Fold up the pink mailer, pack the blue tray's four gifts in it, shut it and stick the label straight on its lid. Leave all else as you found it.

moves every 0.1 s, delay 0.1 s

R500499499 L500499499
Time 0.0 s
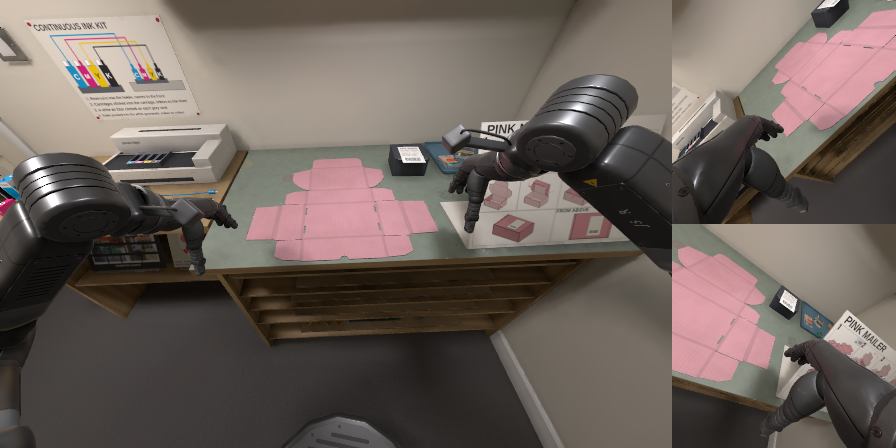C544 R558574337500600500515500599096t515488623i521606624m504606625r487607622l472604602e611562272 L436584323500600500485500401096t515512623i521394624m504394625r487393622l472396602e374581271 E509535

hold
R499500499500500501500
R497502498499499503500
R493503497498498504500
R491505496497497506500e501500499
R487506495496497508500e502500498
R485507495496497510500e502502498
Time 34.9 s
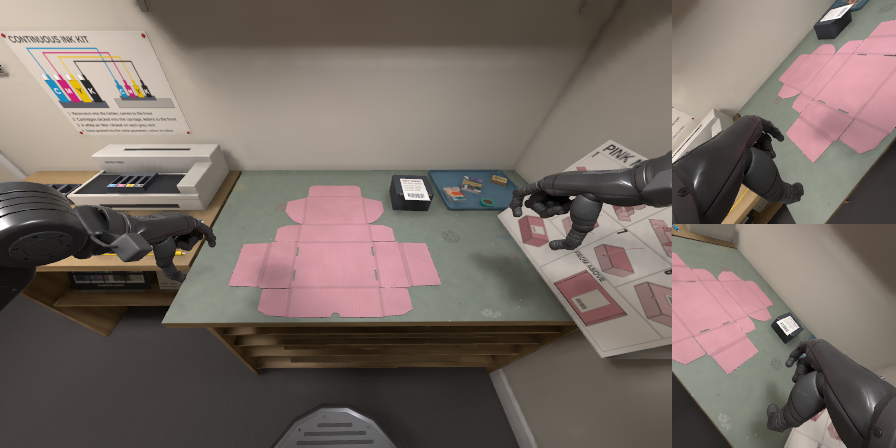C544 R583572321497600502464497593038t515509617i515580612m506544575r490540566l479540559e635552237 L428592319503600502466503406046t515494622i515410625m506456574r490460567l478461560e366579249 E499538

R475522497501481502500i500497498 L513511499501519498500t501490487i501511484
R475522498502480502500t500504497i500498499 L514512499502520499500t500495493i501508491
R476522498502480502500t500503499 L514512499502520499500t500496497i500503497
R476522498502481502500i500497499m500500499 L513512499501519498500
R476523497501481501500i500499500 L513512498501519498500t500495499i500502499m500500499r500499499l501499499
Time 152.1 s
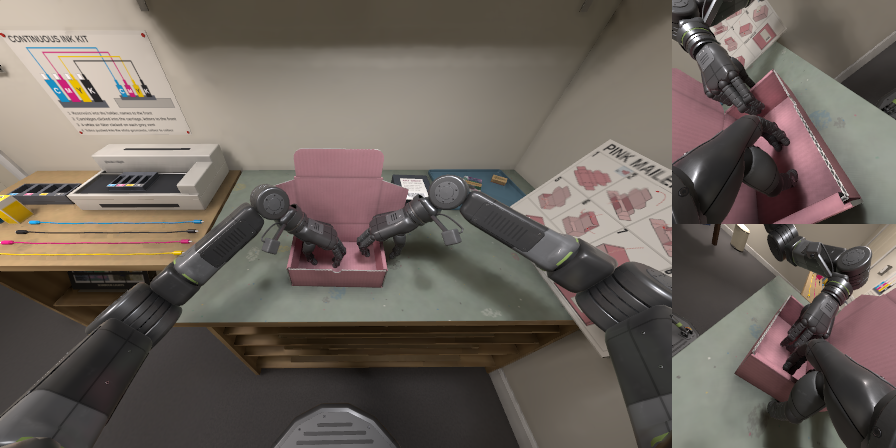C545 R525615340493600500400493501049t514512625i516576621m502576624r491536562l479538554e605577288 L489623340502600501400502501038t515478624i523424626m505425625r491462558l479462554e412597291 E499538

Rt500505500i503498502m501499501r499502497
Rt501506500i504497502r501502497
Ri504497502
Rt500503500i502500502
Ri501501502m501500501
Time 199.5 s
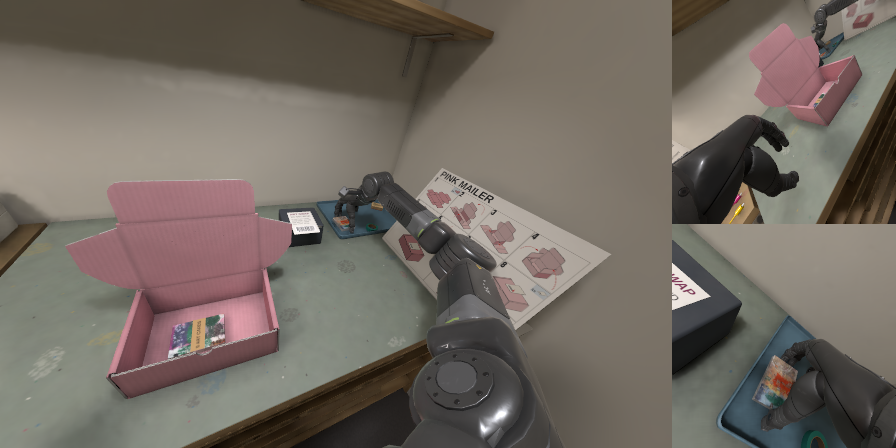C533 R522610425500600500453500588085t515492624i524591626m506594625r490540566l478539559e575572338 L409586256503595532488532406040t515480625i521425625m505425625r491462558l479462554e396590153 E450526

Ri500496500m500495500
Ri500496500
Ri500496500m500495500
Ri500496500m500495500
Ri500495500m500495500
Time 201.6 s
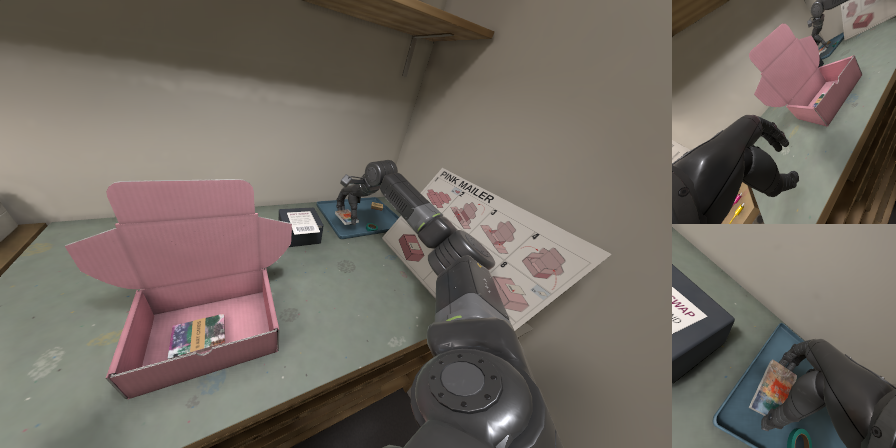C533 R522601425500600499453501588072t515494625i523580625m506581625r490540560l479539554e574570339 L409586256503595532488532406040t515480625i521425625m505425625r491462558l479462554e396590153 E450526

hold
hold
Rr499501499l500501499
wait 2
R501498499t501514503r500501499l500501499
hold
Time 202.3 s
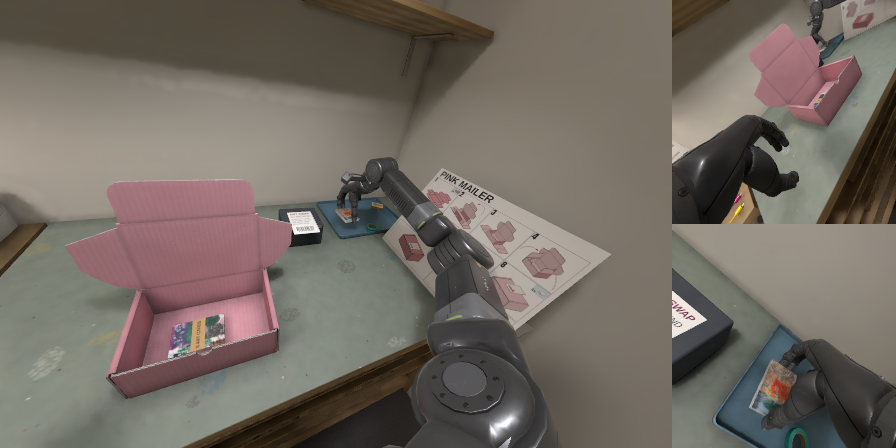C533 R522600425500600499453501588072t515494625i523581625m506581625r490541557l478541552e573570339 L409586256503595532488532406040t515480625i521425625m505425625r491462558l479462554e396590153 E450526

hold
hold
R497484482
R493471464499501499500
R492465454
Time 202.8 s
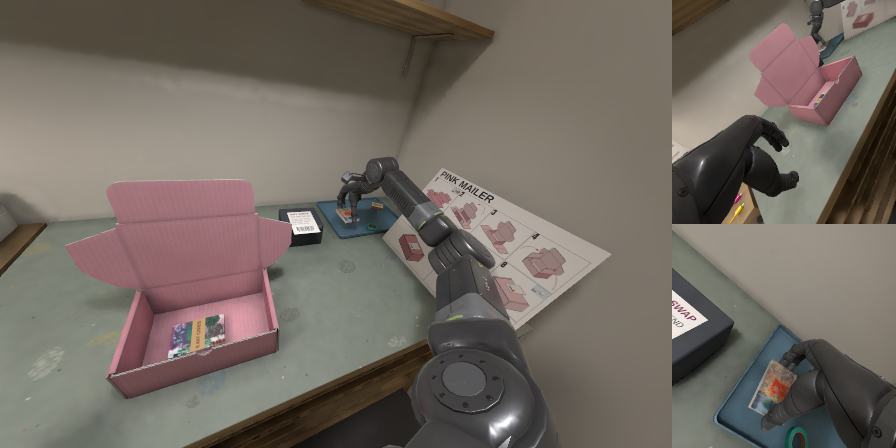C533 R522598422500600499453501588072t515494625i523580625m506581625r490542556l478542551e575569338 L409586256504595532488532406040t515480625i521425625m505425625r491462558l479462554e396590153 E450526

R492470452
R493479450498500500500
R495486447
R496491445498500499500t499513502i500493500r500501500e525463477
R496493443498500499500
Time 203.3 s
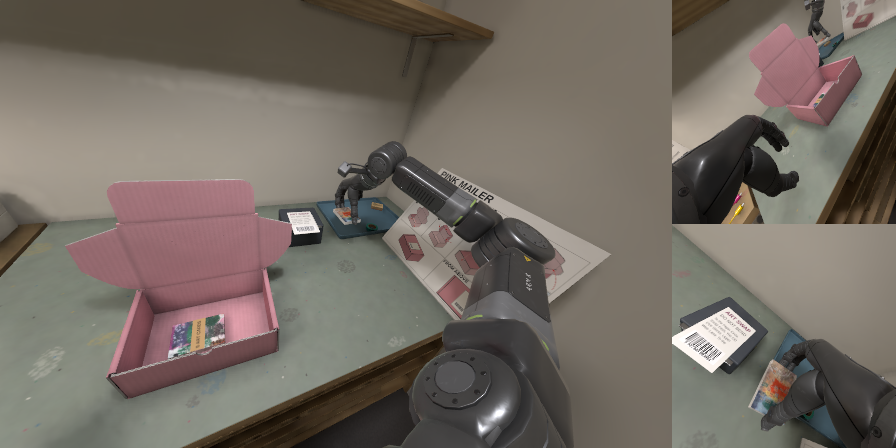C533 R518586398501600498454502589072t515494625i523580625m506581625r490542556l478542551e589553330 L409586256504595532488532406040t515480625i521425625m505425625r491462558l479462554e396590153 E450526

R496494443497501500500
R496494444
R496494445498500499500
R495495446498500499500t501514502m499493499
R493495445497500499500
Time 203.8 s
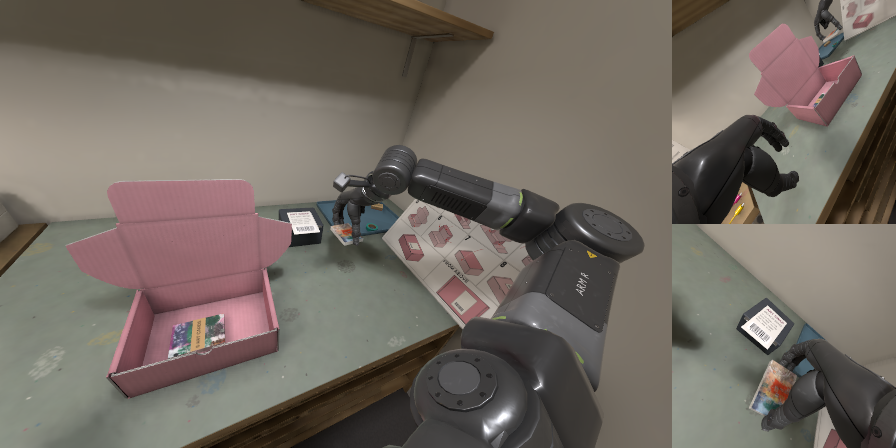C533 R516583370503600496455505589072t514493624i524580626m507580625r490543556l478542551e598539319 L409586256503595532488532406040t515480625i521425625m505425625r491462558l479462554e396590153 E450526

R490496446496501499500
R486497447494501498500
R483498451494501497500
R483499463
R486500478497500499500
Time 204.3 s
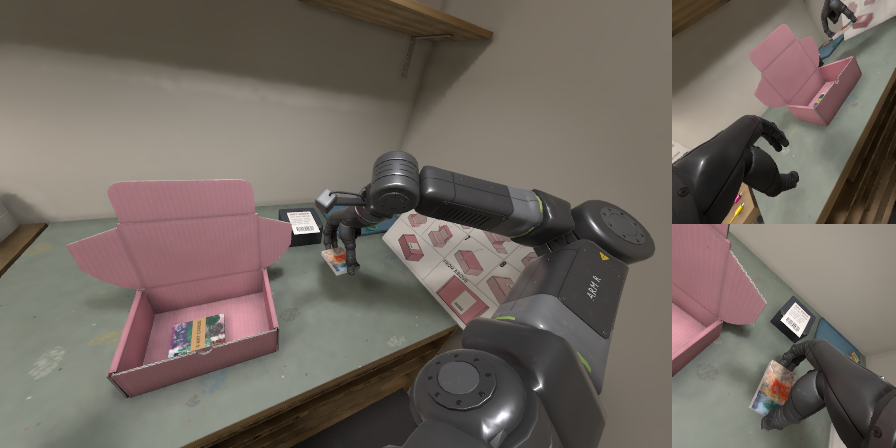C533 R510581343506599489457512589072t515494624i524580626m506580625r490543556l478542551e597539320 L409586256503595532488532406040t515480625i521425625m505425625r491462558l479462554e396590153 E450526

R488500485498501500500e481520522
R489499486e485501513
R488499486499501499500e489476504
R484498485500501500500e488453495
R471499483502501501500e474432492
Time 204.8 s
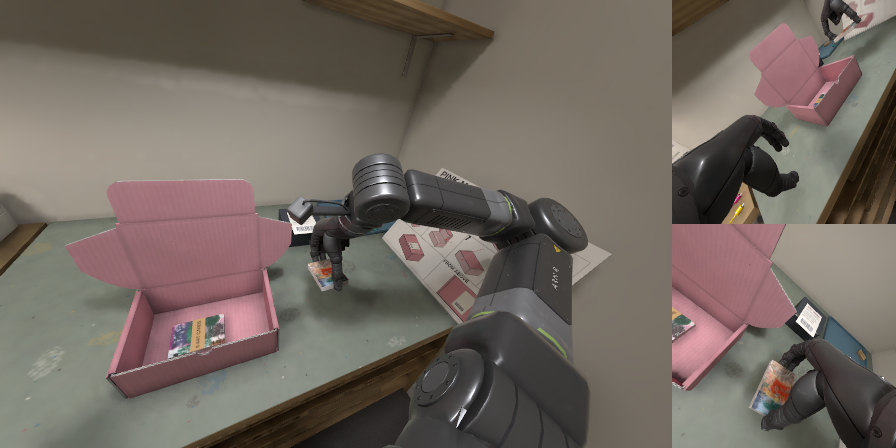C533 R504582333507599486458515590072t515494624i524580626m506580625r490543556l478542551e589541328 L409585256503595532488532406040t515480625i521425625m505425625r491462558l479462554e396590153 E450526

R459499482504501502500e456428495
R452499482505501503500e441437497
R449500482505502504500e434447495
R449502482506502504500e430462498
R451506483506502504500e431484506
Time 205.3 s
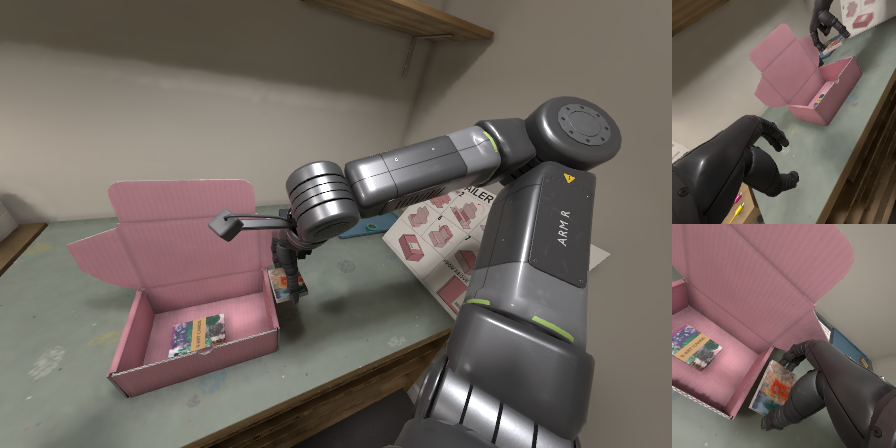C533 R483582325504600493460508591072t515494624i524580626m506580625r490543556l478542551e565507326 L409586256503595532488532406040t515480625i521425625m505425625r491462558l479462554e396590153 E450526

R462521487504501503500e440509519
R476537492502501502500e451529528
R490548497e464543532
R498550499e474549530
R502537500e486536520
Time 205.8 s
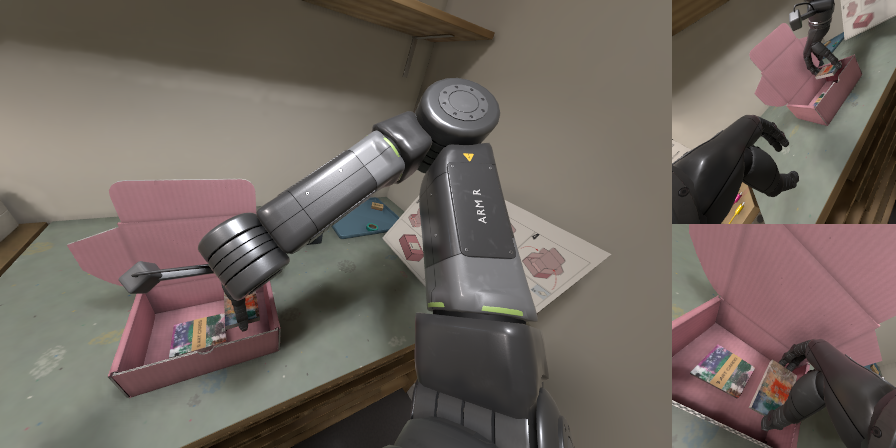C533 R466596319501600500462501592072t515494624i524580626m506580625r490543556l478542551e536513335 L409586256504595532488532406040t515480625i521425625m505425625r491462558l479462554e397590153 E450526

R502522500
R501513499
R501513499
R501508500
hold
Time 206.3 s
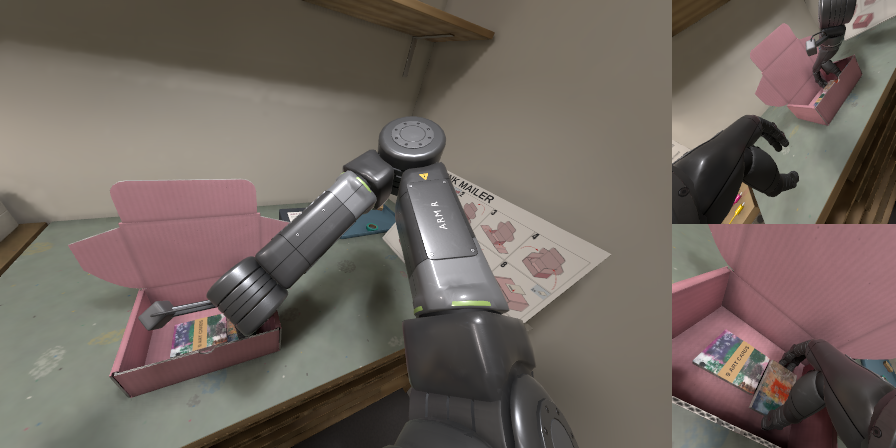C533 R466609319501600500462500592072t515494624i524580626m506580625r490543556l478542551e530524341 L410585256503595532488532406040t515480625i521425625m505425625r491462558l479462554e397590153 E450526

R501499500500500501500
hold
hold
R502498496t500507502i500497500m500497500
R503497494t501500500i500499500m500499500
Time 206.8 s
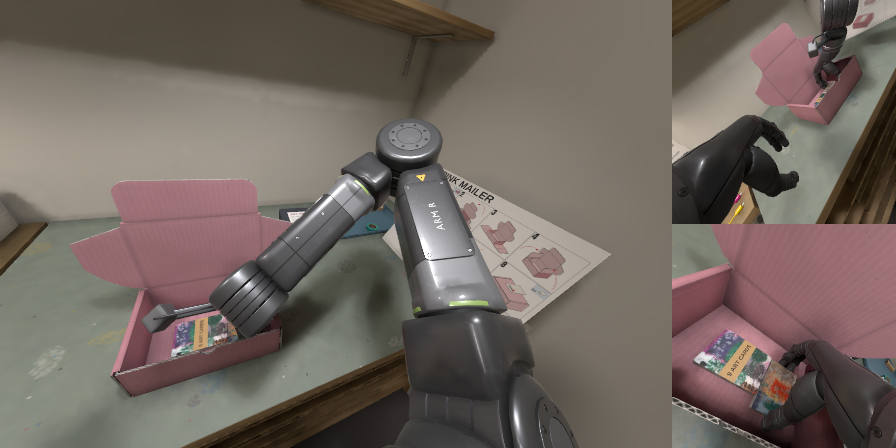C533 R466610319500600500462500592072t515494624i524580626m506580625r490543556l478542551e529524341 L410585256504595532488532406040t515480625i521425625m505425625r491462558l479462554e397590153 E450526

R503497495t500499500i500501500m500501500
R502495498t500499500i500502500m500502500
R501476499t500499500i500503500m500503500
R501455500t500498500i500503500m500503500
R504444501t500497499i500512500m500512500r500498503l500498504e531478490
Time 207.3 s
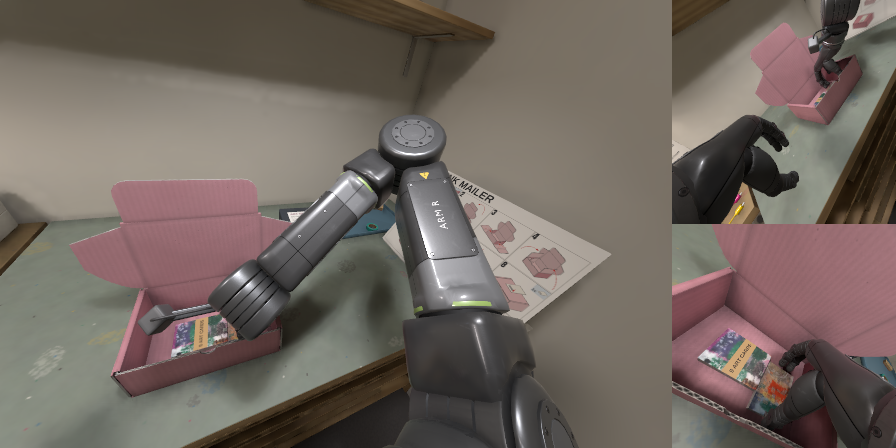C533 R467606317500600500462500592076t515491624i524582626m506583625r490543556l478542551e531522340 L410586256504595532488532406040t515480625i521425625m505425625r491462558l479462554e397590153 E450526

R510445504499500499500t500497499i500515500m500516500r500497504l500499503e537485491
R525459511495502496500i500513499r500498506l501498506e548500497
R540474518491504494500t500499500l501499503e558517501
R548486522489505493500t500502501i500502500l500500503e560529502
R552492523488505492500t500504501r500500502l500500502e558537500
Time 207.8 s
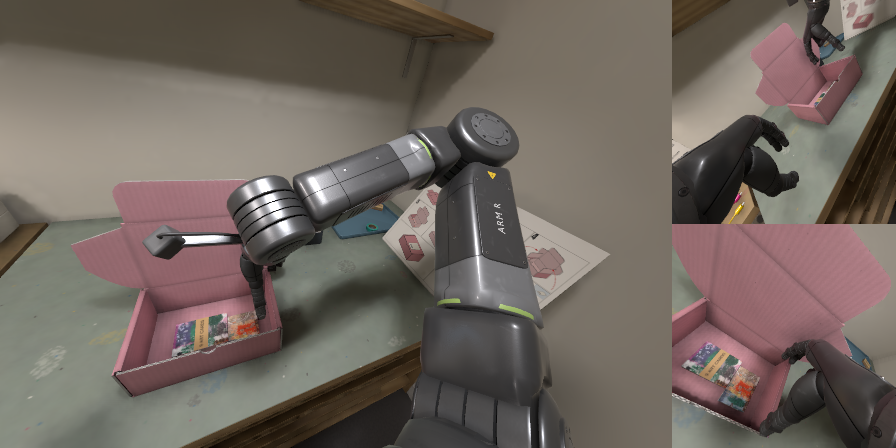C533 R477583322504600493465508593096t515488623i524599625m506599626r490540562l479539556e553518337 L409586256504595532488532406040t515480625i521425625m505425625r491462558l479462554e397590153 E450526

R554494523488505492500t500504501r500500502e553542497
R553495522489505492500t500504501r500500502l500500502e545544495
R553495522489505492500r500500502e537545493
R550496521490505492500
R533497513493503494500t500501500l501499501
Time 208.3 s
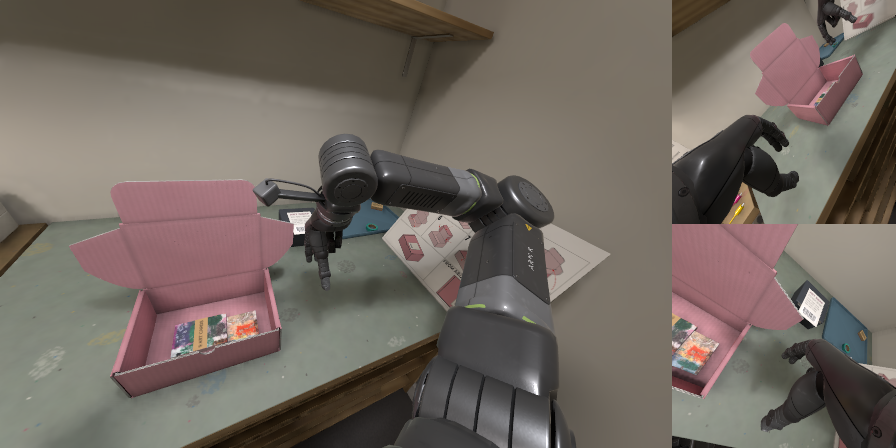C533 R503580333515595472475531592091t515493624i524599626m506599625r490540565l478540559e580540335 L409586256504595532488532406040t515480625i521425625m505425625r491462558l479462554e396590153 E450526

R513499505
hold
hold
hold
hold
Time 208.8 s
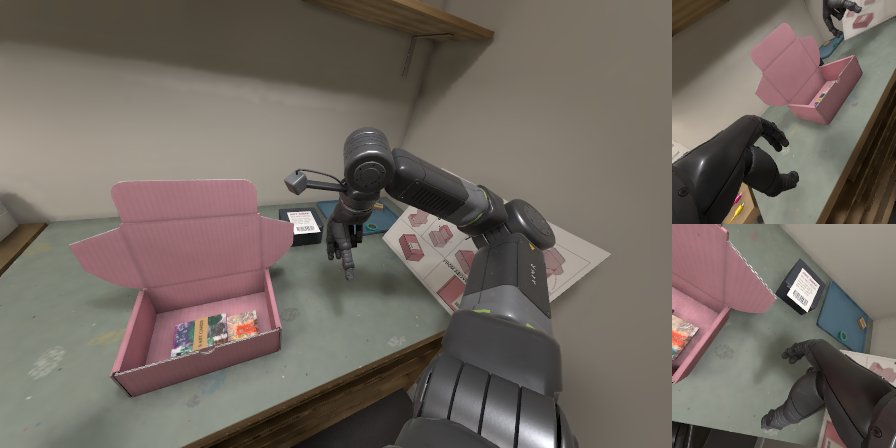C533 R512579336519592465479538590090t515494625i524599626m506599625r490540566l479539560e584547334 L409586256504595532488532406040t515480625i521425625m505425625r491462558l479462554e396590153 E450526

hold
R501500500
R501500501
hold
hold
hold
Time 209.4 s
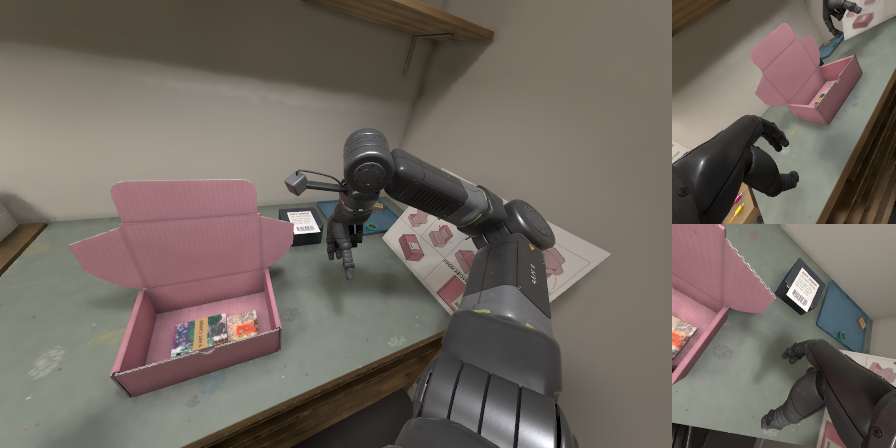C533 R512579336519592465479538590090t515494625i524599626m506599625r490540566l479539560e584547334 L409586256503595532488532406040t515480625i521425625m505425625r491462558l479462554e396590153 E450526

R500499499501501500500
R500498502501502501500
R501497507501503502500
R502496513501505503500
R503495519502507503500
R504494525503509504500
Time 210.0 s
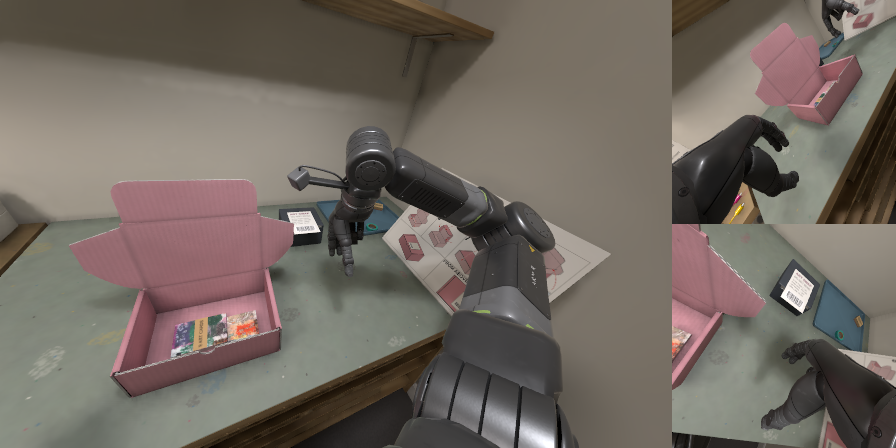C533 R512579339515593466483536591090t515494625i524599626m506599625r490540566l479539560e585549334 L409586256503595532488532406040t515480625i521425625m505425625r491462558l479462554e396590153 E450526

R506493531504511505500
R508494536504513506500
R511495540504514506500
R515496543505515506500
R518498545505517505500
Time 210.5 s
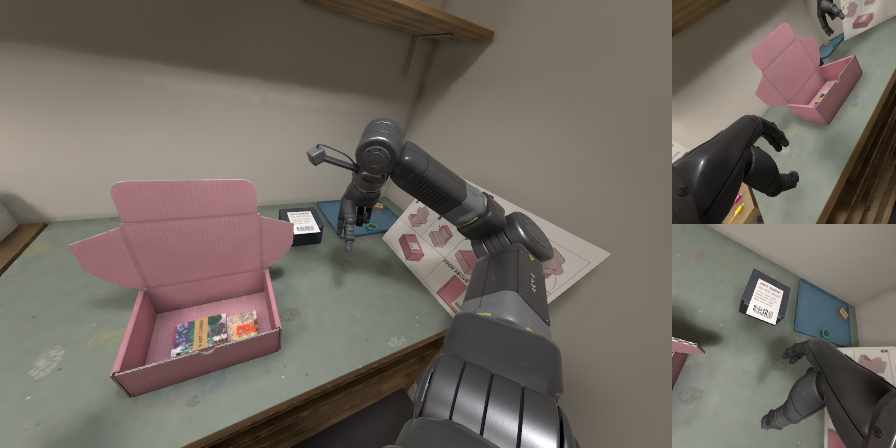C533 R515576357500595470499530595090t515494624i524599626m506599625r490540566l479539560e587553333 L409586256503595532488532406040t515480625i521425625m505425625r491462558l479462554e396590153 E450526

R521501547504518505500e503512498
R523504547503518504500e502511499
R525507547503518503500e495522503 Le499502501
R526510546503518502500e490525506
R527514550503520501500e486527508
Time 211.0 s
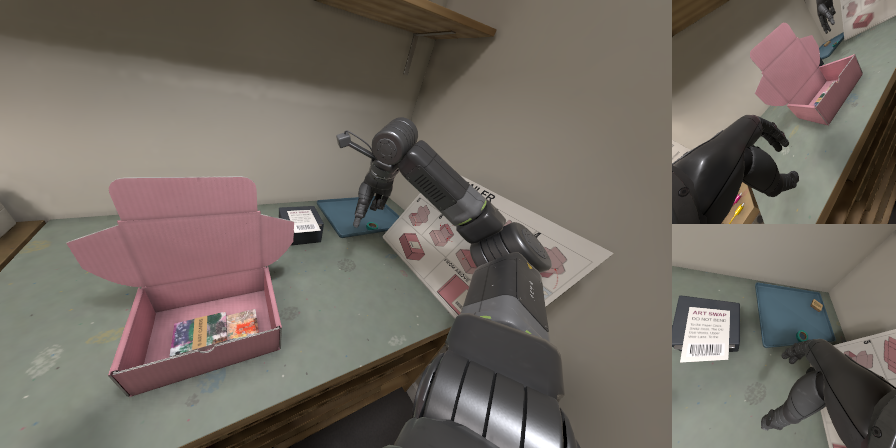C533 R526577379484596477525526593090t515494624i524599626m506600625r490540566l479539560e588558331 L410585255503595532488532406040t515480625i521425625m505425625r491462558l479462554e396590153 E450526

R528522555502521499500e481526511
R526526553502520497500e477524513
R521523544501517496500e477519512
R518518534501514495500e480511510
R515514527501512493500e481506509
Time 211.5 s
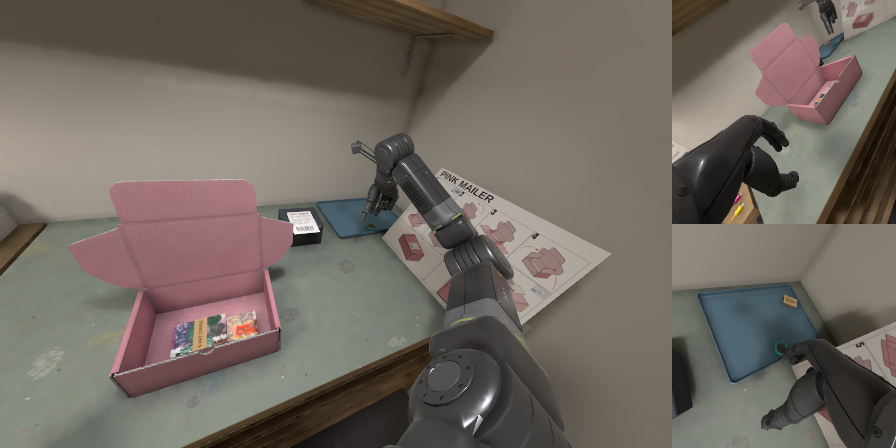C533 R537587403480597484552524582090t515494624i524599626m506600625r490540566l479539560e580570336 L409586256503595532488532406040t515480625i521425625m505425625r491462558l479462554e396590153 E450526

R513511524501511492500e480503510
R510508521501510492500e480501510
R509505519502509492500e481499509
R508501516502508491500e482496508
R507498513502507491500e482496507
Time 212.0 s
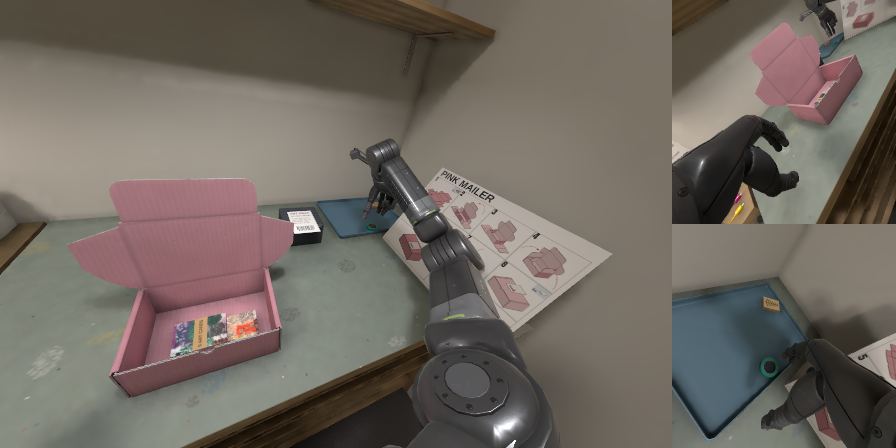C533 R544593416490599488569516570090t515494624i524599626m506600625r490540566l479539560e569571341 L409585256503595532488532406040t515480625i521425625m505425625r491462558l479462554e396590153 E450526

R506496511502506492500e483496507
R505494509502505493500e486495506
R505493507501504494500e488494505
R504493505501503495500e490494504
R503493503501502496500
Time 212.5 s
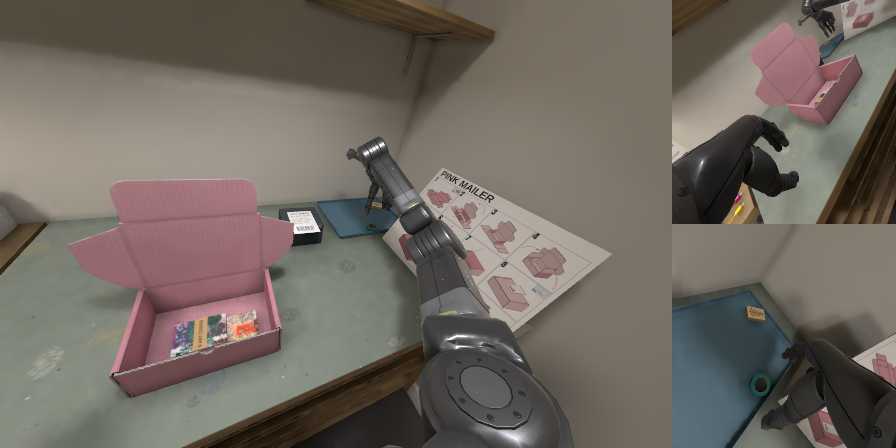C533 R548591422502600490577505563090t515494624i524599626m506600625r490540566l479539560e561568344 L409585256503595532488532406040t515480625i521425625m505425625r491462558l479462554e396590153 E450526

R502495502501502497500
R501497500501501498500
hold
hold
hold
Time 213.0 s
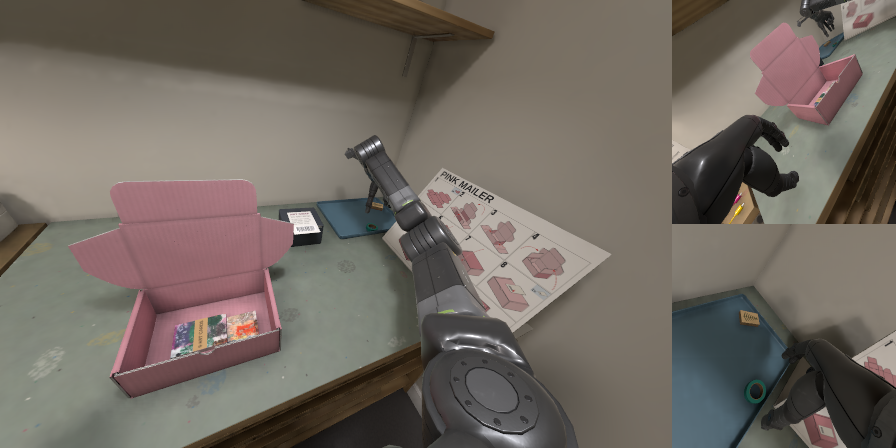C533 R549590424507599492579500561090t515494624i524599626m506600625r490540566l479539560e559567345 L409586256503595532488532406040t515480625i521425625m505425625r491462558l479462554e396590153 E450526

R500498499
Rt500501500i500499500m500499500
R500502499t500507500i500494500m500493500
R500507498500501500500t500512500i500489500m500488500
R500510497t500511500i500490500m500488500
R499511497500501500500t500502500i499500500m500499500
R500511498t500513500i499494500m500493499r500500498l500501498
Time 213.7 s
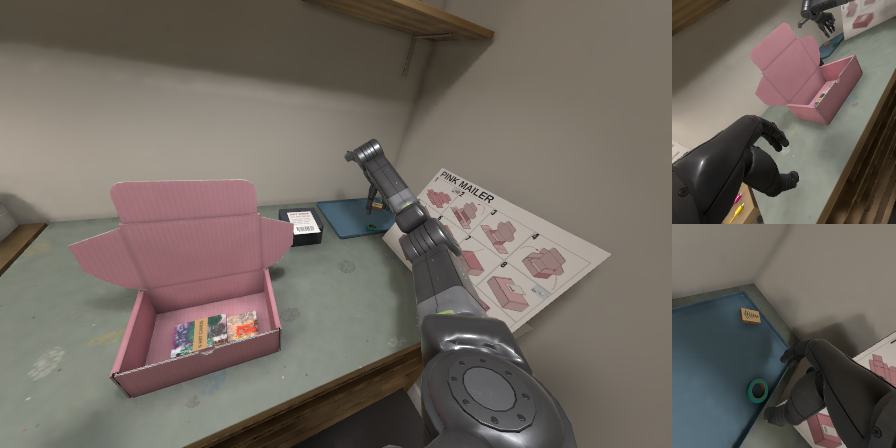C533 R549593424506599491580500560069t515505625i524589626m506589625r490540566l479539560e559569345 L409586256503595532488532406040t515480625i521425625m505425625r491462558l479462554e396590153 E450526

R499510498500501500500t500503500i500497500m500498500r500500501l500501500
R499510498i500498500r500500501
R499511498501501501500i501500499l500500501
R500511498
R500511498500501500500i500499500
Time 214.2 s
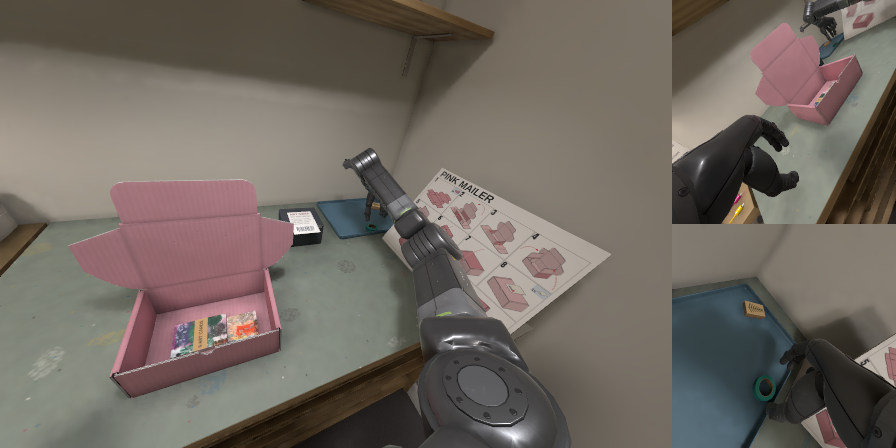C533 R548600423506599492581500559061t515509625i524586626m506586625r490540566l479540560e560571344 L409586256503595532488532406040t515480625i521425625m505425625r491462558l479462554e396590153 E450526

R499512498
R499515498
R500516498
R501516499
R501510499
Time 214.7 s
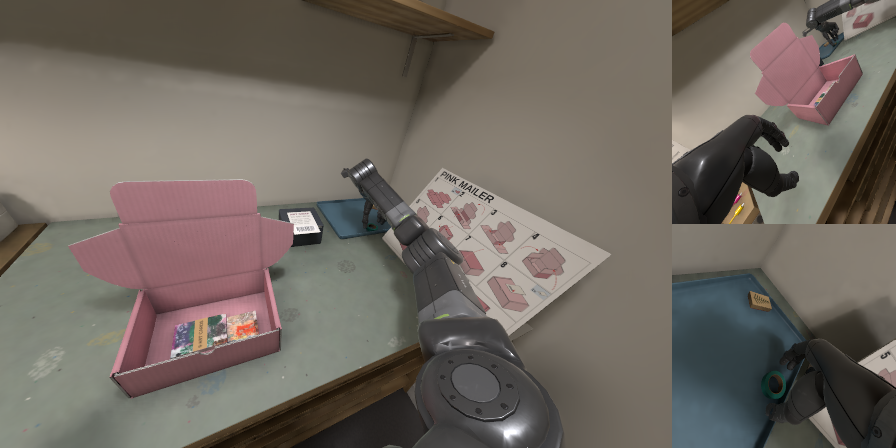C533 R548608423506599491581500559062t515509625i524586626m506586625r490540566l479540560e561574343 L409586256503595532488532406040t515480625i521425625m505425625r491462558l479462554e396590153 E450526

hold
hold
hold
Rt500503500i500496500m500495500
Rt500504500
Rm500495500
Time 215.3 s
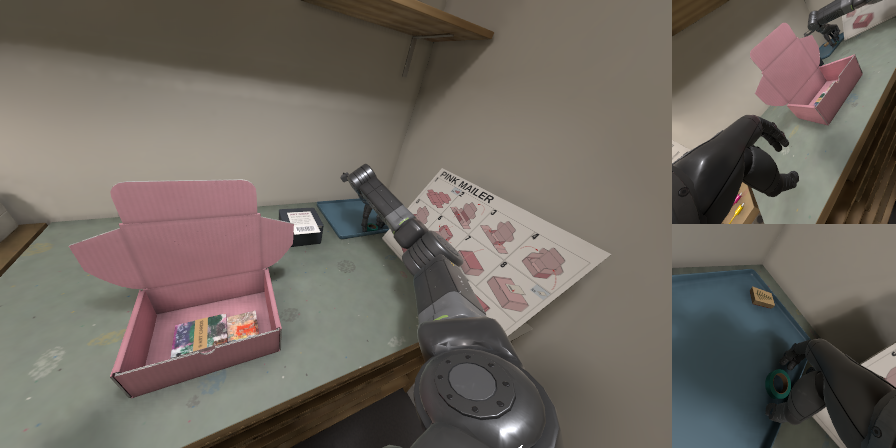C533 R548610423506599492581500559061t515509625i524586626m506585626r490540566l479540560e562575343 L409586256503595532488532406040t515480625i521425625m505425625r491462558l479462554e396590153 E450526

Rt500504500i500496500m500495500
Rt500504500i500496500m500495500
Ri500496500m500495500
Rt500504500i500495500m500495500
Rt499504500m500495500
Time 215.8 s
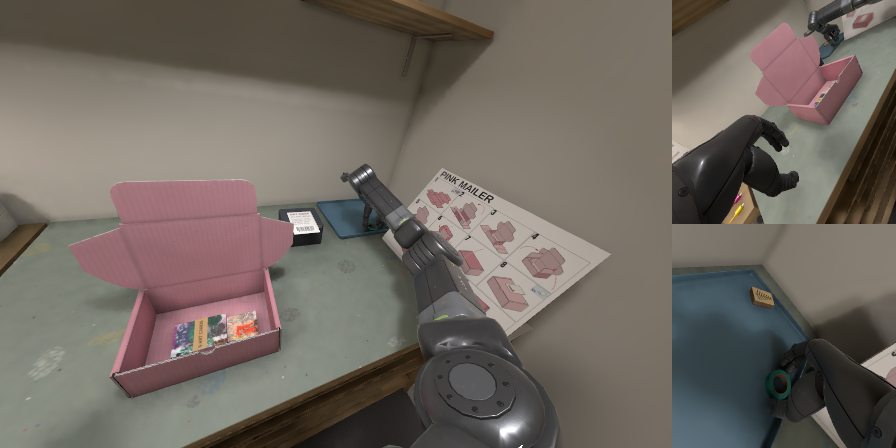C533 R548610423506599492581500558049t516515625i524583626m506576626r490540566l479540560e562575343 L409586256503595532488532406040t515480625i521425625m505425625r491462558l479462554e396590153 E450526

Rt499504500i500495500m500495500
Rt500504500i500495500m500495500
Rt500499500i500495500m501500500
Ri500495500
Ri500495499
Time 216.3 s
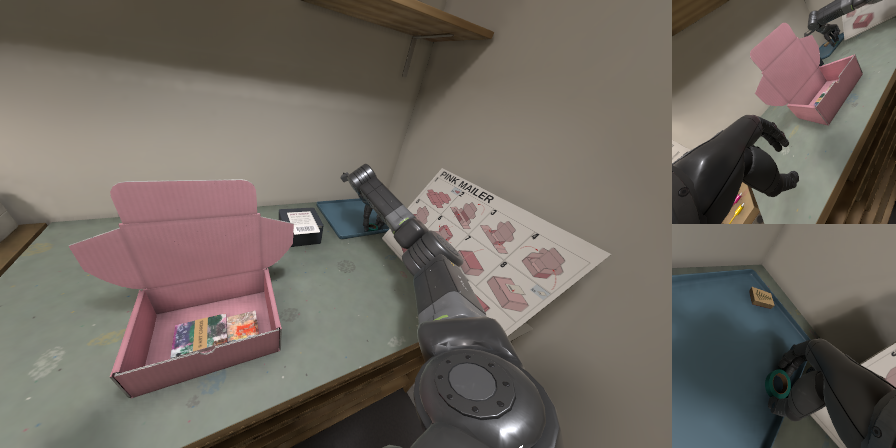C533 R548610423506599492581500558043t515517625i524579626m506572626r490540566l479540560e562575343 L409586256503595532488532406040t515480625i521425625m505425625r491462558l479462554e396590153 E450526

Ri500495500
Ri500495500
Ri500496500
Ri500495500
Ri500495500
Ri500495500
Ri500494500
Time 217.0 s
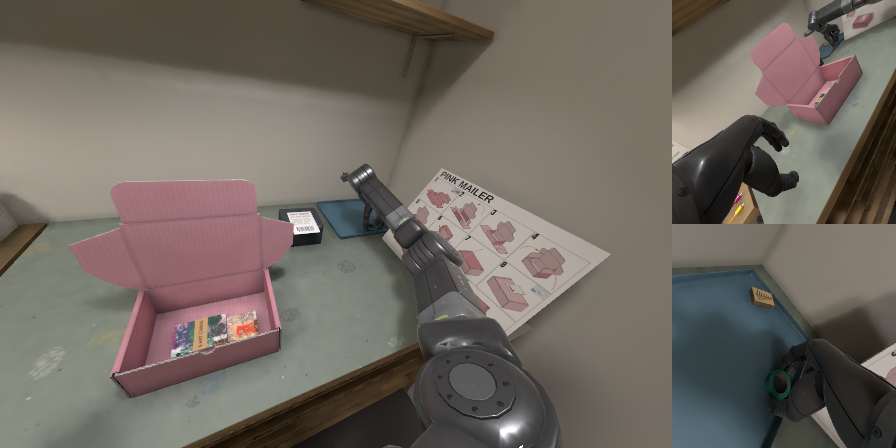C533 R548610423506599492581500558041t515516625i524573626m507573626r490540566l479540560e562575343 L409586256503595532488532406040t515480625i521425625m505425625r491462558l479462554e396590153 E450526

Ri500494500
Rt500504499i500498499m499498499
Rt501511499i499496499m499495499r500500498l500500498
Rt501516497i499494498m499493498r500500497
R499498499t501516497i499492498m500493498l501500497
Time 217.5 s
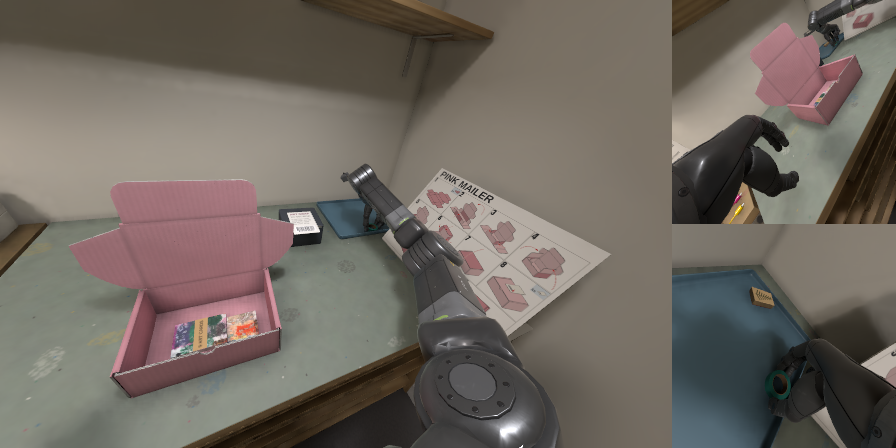C533 R548610423506599492581500558039t515517624i524571625m506571625r490540566l479540559e562575343 L409586256503595532488532406040t515480625i521425625m505425625r491462558l479462554e396590153 E450526

R499492498i499491498m500492497r500500497
R500483498t501513498i499492499m500493498r500500497l501501498
R501470499t501510498i499494499m500494498r500500497l500500498
R501469499m500495499r500500497l500500498
R500481498r500500497l500500498
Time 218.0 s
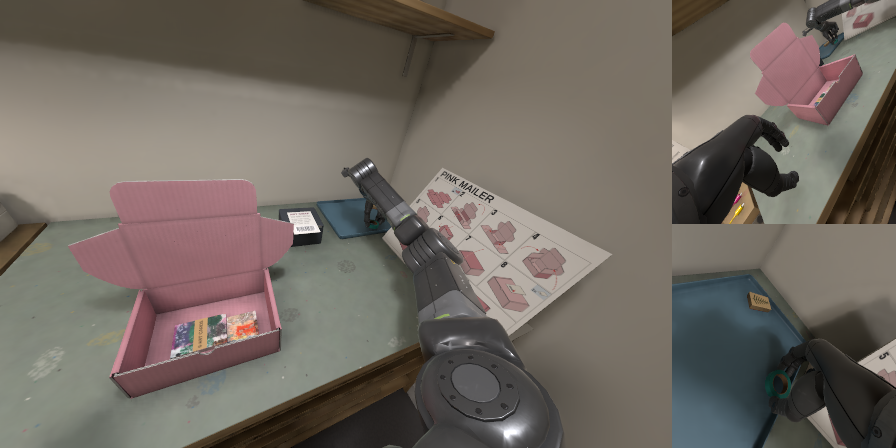C533 R548604423506599491581500558037t515519624i524571625m506571625r490540561l479540556e561573344 L409586256503595532488532406040t515480625i521425625m505425625r491462558l479462554e396590153 E450526

R500493498l500501498
R500498499t500511499r500501498l500501498
hold
Rr499501498l500501498
hold
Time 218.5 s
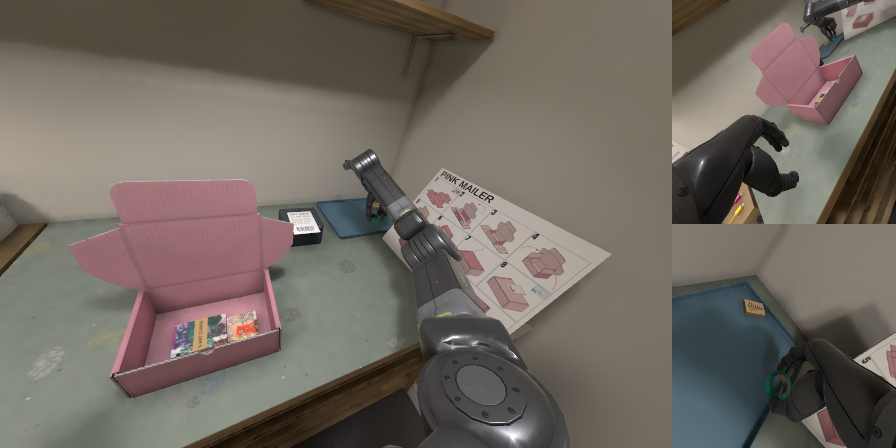C533 R548600423506599491581500559037t515518624i524570625m506571625r491541558l479541553e560572344 L409586256503595532488532406040t515480625i521425625m505425625r491462558l479462554e396590153 E450526

hold
R499498498t501512498r500502499
hold
hold
hold
R491492484499493501500e517497495
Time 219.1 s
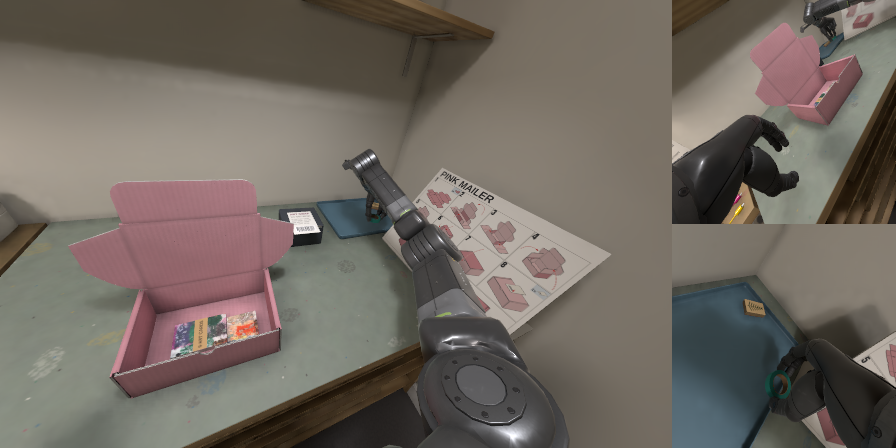C533 R548600423506599491581500559037t515518625i524570625m506571625r490543556l478542551e560572344 L409586256503595532488532406040t515480625i521425625m505425625r491462558l479462554e396590153 E450526

R481486469498485502500
R477482461498481503500
R476482462497481503500t501514498i499493499m500493498
R475482462497481503500t501515497
R474483462496480503500t501516497i499492498
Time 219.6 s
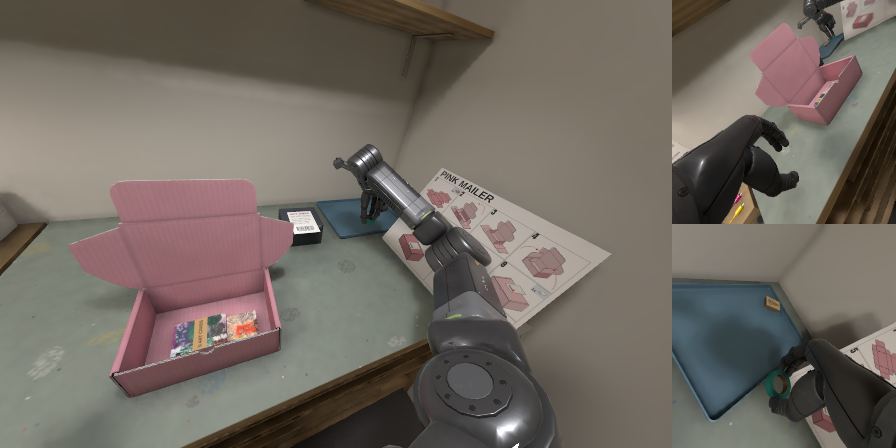C533 R538593408505599490562505578037t515518625i523570626m506571625r490543556l478542551e572569340 L409585256503595532488532406040t515480625i521425625m505425625r491462558l479462554e396590153 E450526

R476483462496480503500
R476482462497480504500
R476483462497481504500
R476485461497481503500
R476488460497481503500
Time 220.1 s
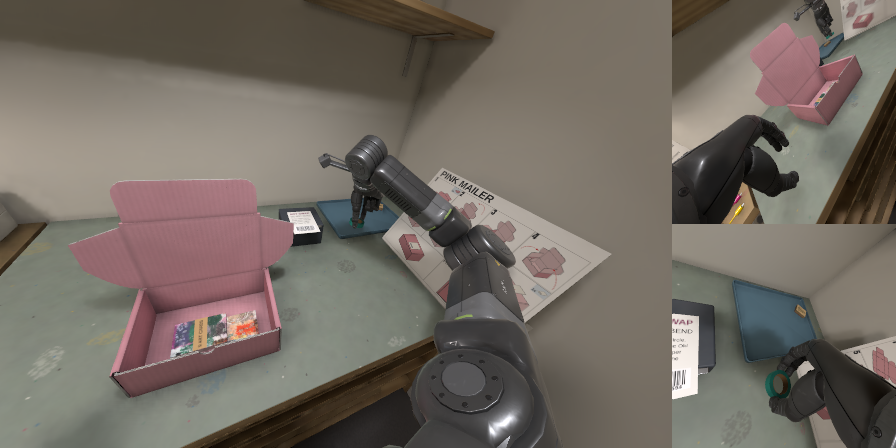C533 R525585388504599487532511594037t515519624i523570625m506571625r490543556l478542551e579565337 L409585256503595532488532406040t515480625i521425625m505425625r491462558l479462554e396590153 E450526

R478491459496481503500
R479494458496481503500
R479496458497480503500
R479497458497480503500
R479497458497481503500e502494499
